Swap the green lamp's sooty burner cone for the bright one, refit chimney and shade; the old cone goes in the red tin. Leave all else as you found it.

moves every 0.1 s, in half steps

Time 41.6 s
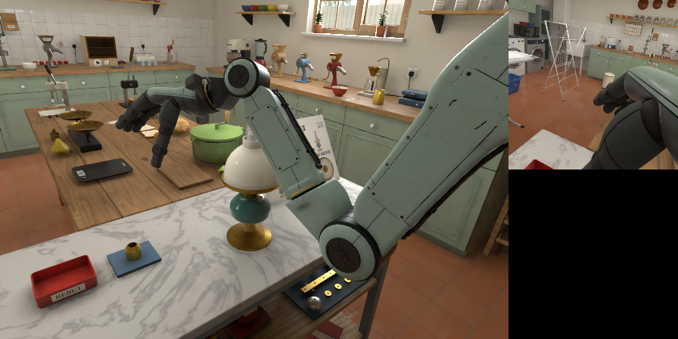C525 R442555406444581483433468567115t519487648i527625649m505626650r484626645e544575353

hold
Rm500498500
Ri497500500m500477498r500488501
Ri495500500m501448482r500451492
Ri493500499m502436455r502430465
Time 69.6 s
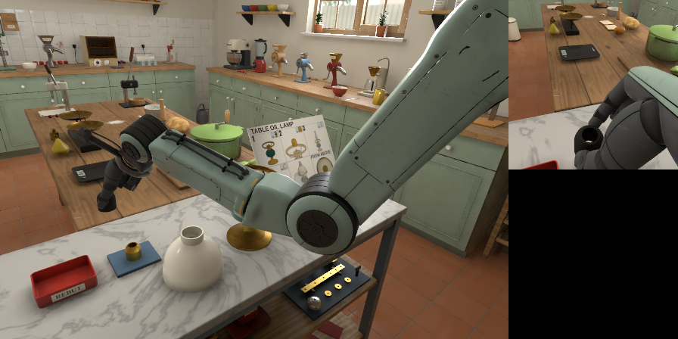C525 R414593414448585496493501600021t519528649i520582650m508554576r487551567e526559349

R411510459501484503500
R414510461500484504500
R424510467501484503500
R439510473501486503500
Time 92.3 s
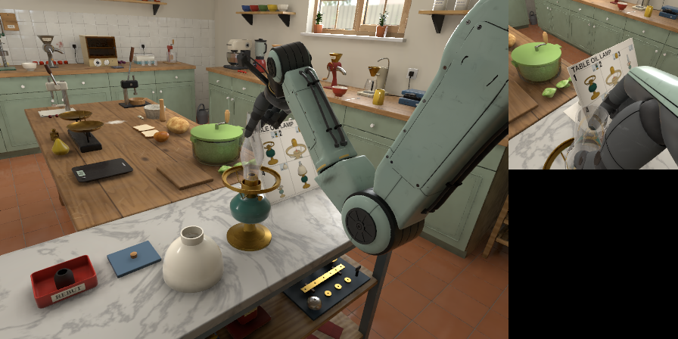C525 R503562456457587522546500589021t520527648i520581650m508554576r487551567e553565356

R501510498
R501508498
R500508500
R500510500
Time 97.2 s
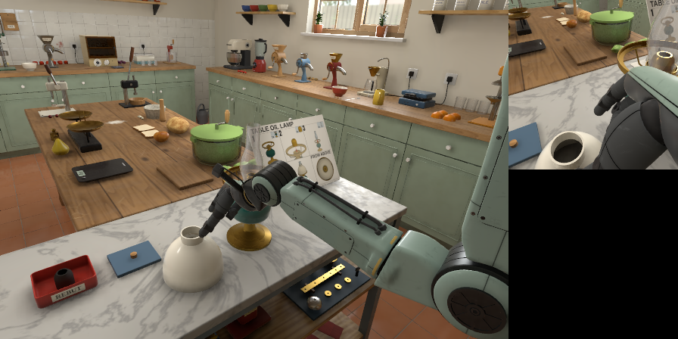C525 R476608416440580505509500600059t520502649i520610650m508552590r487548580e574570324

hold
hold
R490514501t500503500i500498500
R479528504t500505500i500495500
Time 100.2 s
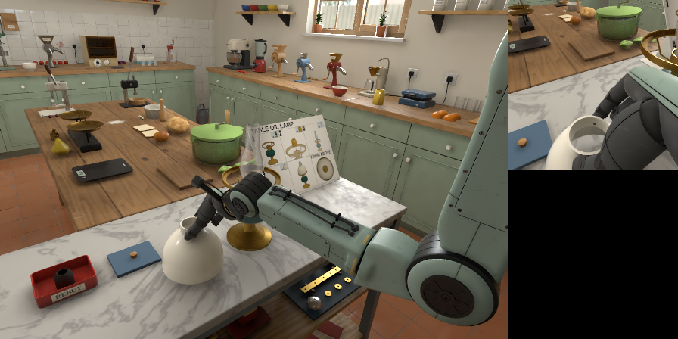C525 R466612417440580505509500600032t519521649i520590650m508553576r487551568e568570330

R500400500r500501499
R500396500
R500394500
R500392500
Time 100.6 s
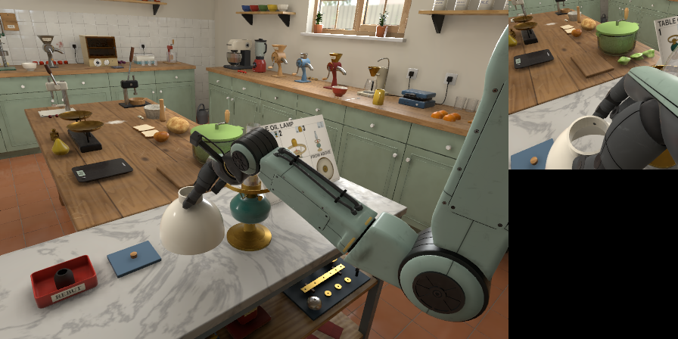C525 R466589417440580506509500600032t519521649i520590650m508554576r487551567e566570331

R500394500
R499392502
R497392501
R498394499
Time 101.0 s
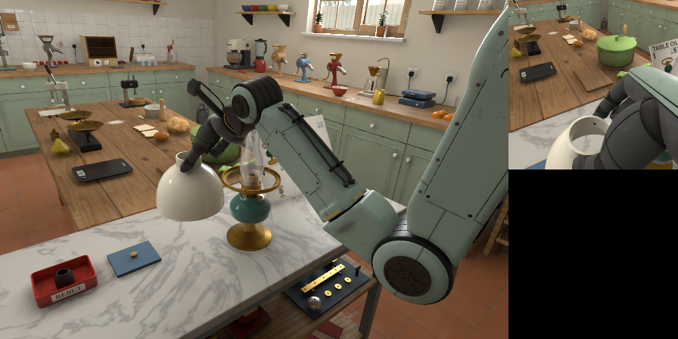C525 R466566417440580506509500600032t519521649i520590650m508554576r487551567e559570337

R500394500
R501392503
R504392505
R510396511
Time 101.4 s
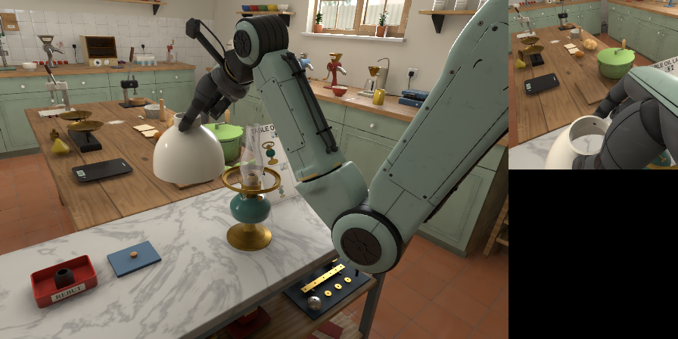C525 R467543418440580506509500600032t519521649i520590650m508554576r487551567e546566347

R522402525500504500500
R536410537500510500500
R551430551500516500500
R563450563500520500500
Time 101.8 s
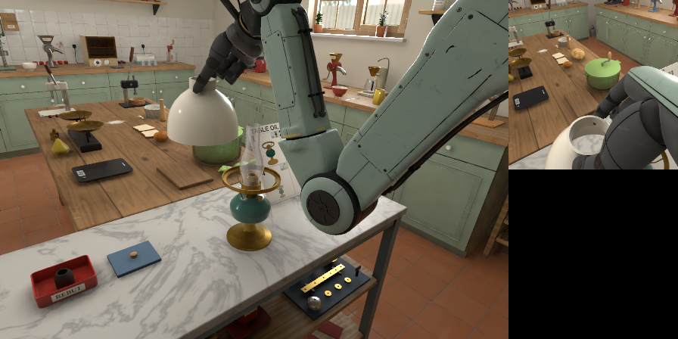C525 R476526427440579511518500598032t519521649i520590650m508554576r487551567e536559361

R570470570501522498500
R572486571501524498500
R572500571500524500500
R571510568500524500500
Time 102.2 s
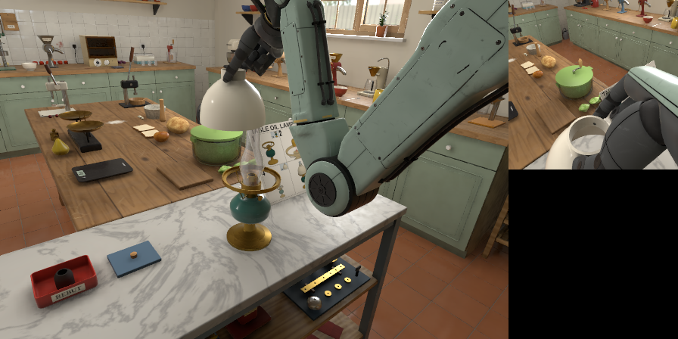C525 R492524444443580521535501594032t519521649i520590650m508554576r487551567e539557369

R564526561501524498500
R553542552503520499500
R538562539502512501500
R525578524
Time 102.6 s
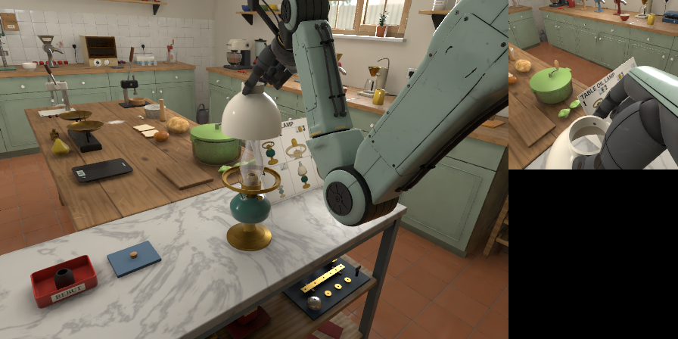C525 R503535455446580527546500589032t519521649i520590650m508554576r487551567e547560367

R514582511
R505580503
R501570498
R499560497
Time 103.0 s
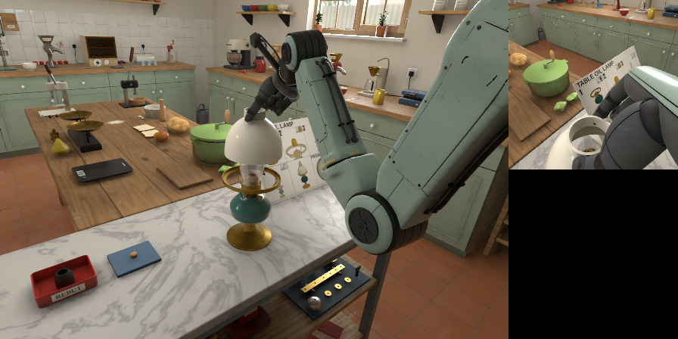C525 R504552456446580528546500589032t519521649i520590650m508554576r487551567e554566356

R499556497
R501552498
R501542498
R501530498
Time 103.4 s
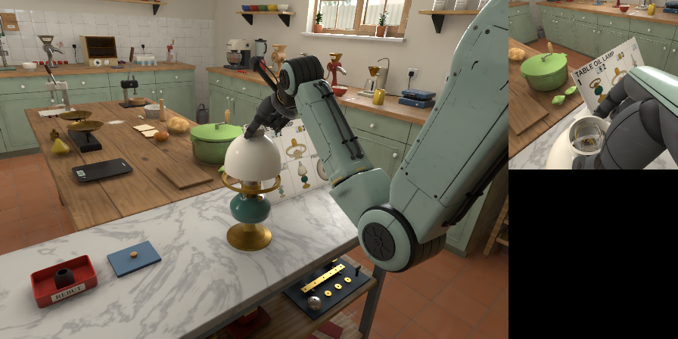C525 R504562456446580528546500589032t519521649i520590650m508554576r487551567e558568349

R500520500
R500514500
R501508498
hold
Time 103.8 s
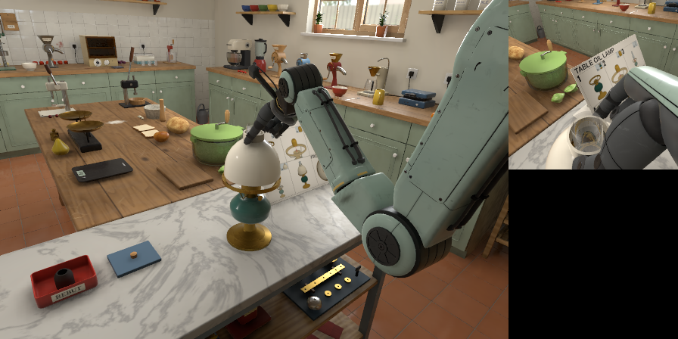C525 R504566456446580528546500589032t519521649i520590650m508554576r487551567e559568347

hold
hold
hold
R499504502
R499510502t504534491
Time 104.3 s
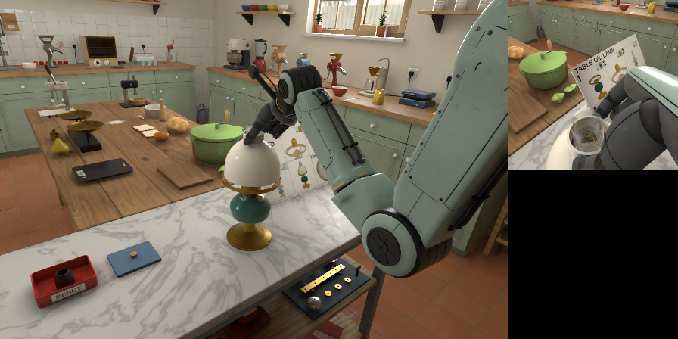C525 R503567456446580528546500589032t519521649i520590650m508554576r487551567e559568347

R500514500
R501516498
R501514498
R500510500
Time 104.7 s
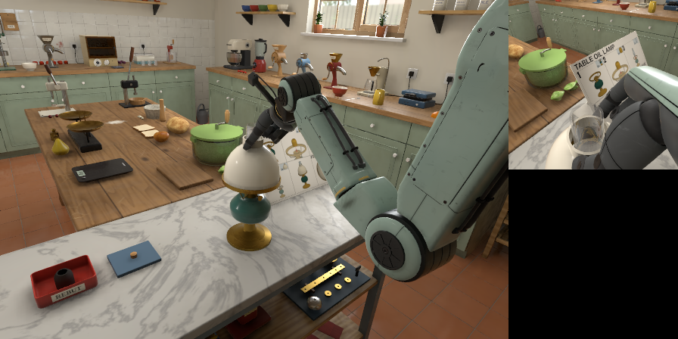C525 R503570456446579528546500589032t520521649i520590650m508554576r487551567e560569345

R500506500
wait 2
Rt502518497i502483497
Rt499500500i500499500
R500500500t500499500i500501500
R501498498
R508488495t500499500i500500499
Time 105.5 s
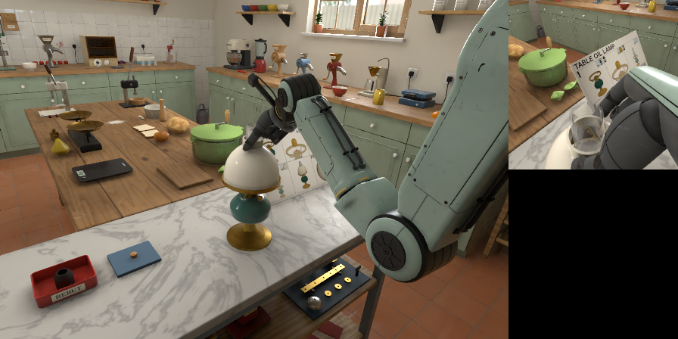C525 R504570456446579528546500589035t520519649i520593650m508554576r487551567e560569345

R517474491i500501500
R532452484t500495500i500504500m500500501r500500501
R546434476t500493500i500508501m500499506r500498506
R553426469t500491500i500510500m500500507r500497508
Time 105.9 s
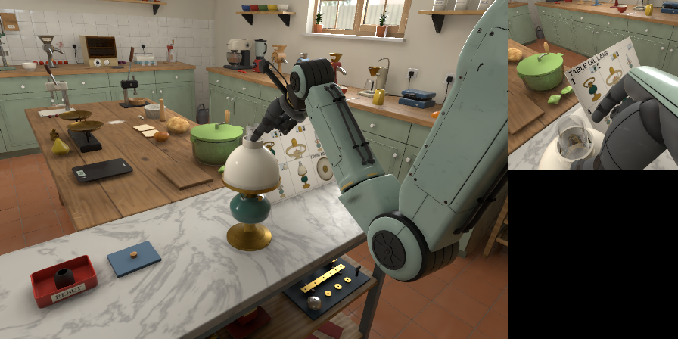C525 R510560452446579528546500589041t520515649i520597650m508553578r487551569e561569345

R555428463t500491500i500510500m500500507r500497508
R555446451t500490500i500510500m500500507r500499506
R551468442i500506500m500499506r500500504
R537484450i500502500
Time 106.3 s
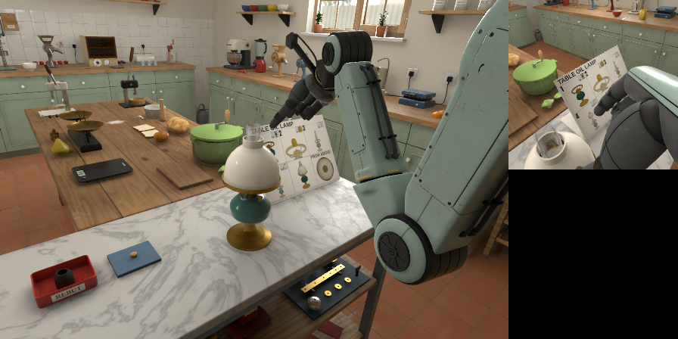C525 R522548442446579529546500589058t520503649i520610650m508552588r487548578e564569343

R523494465m500500502
R509498485r500500501
hold
R499500502
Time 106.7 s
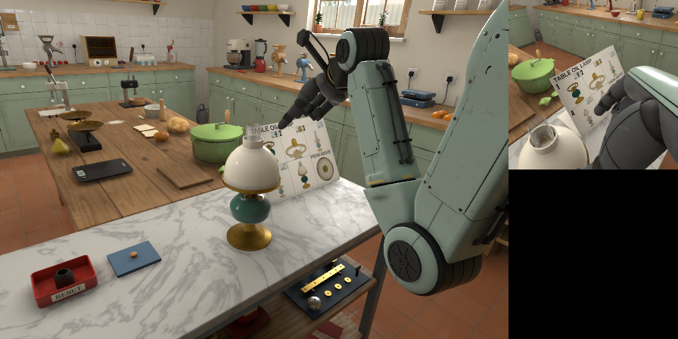C525 R525547437446579528546500589060t520502649i520610650m508552589r487548579e565570340

Rt500501500
hold
hold
hold
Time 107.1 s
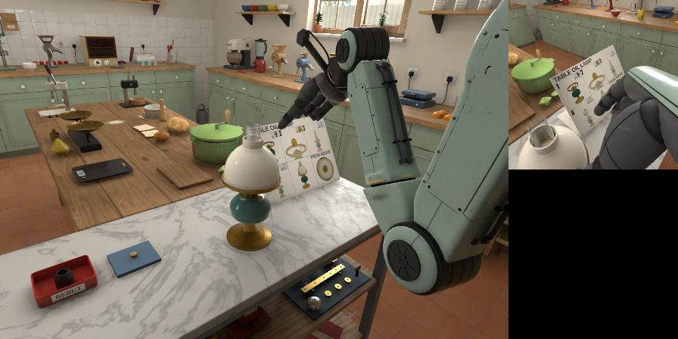C525 R525547437446579528546500589059t520503649i520610650m508552589r487548580e565570340

hold
hold
hold
hold
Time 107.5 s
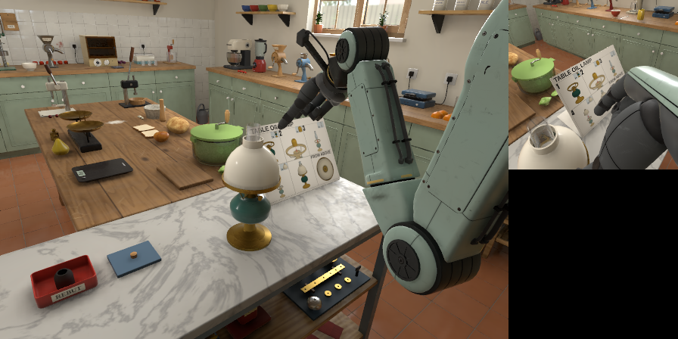C525 R525547437446579528546500589059t520503649i520610650m508552589r487548580e565570340

hold
hold
hold
hold
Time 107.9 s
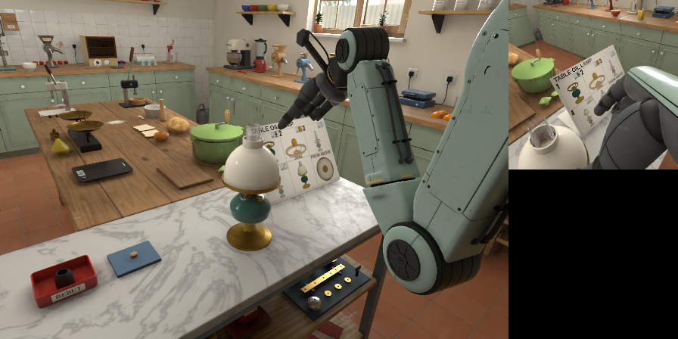C525 R525547437446579528546500589059t520503649i520610650m508552589r487548580e565570340

hold
hold
hold
hold
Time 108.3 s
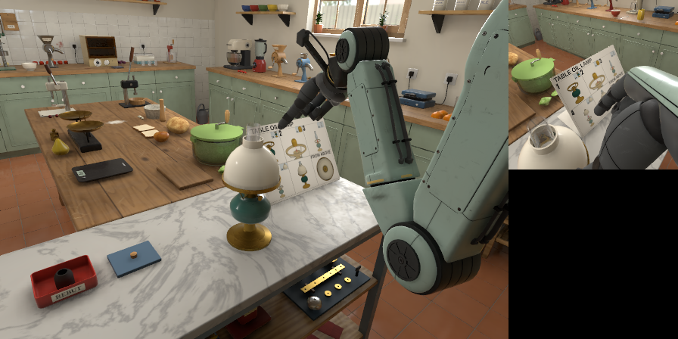C525 R525547437446579528546500589059t520503649i520610650m508552589r487548580e565570340

done
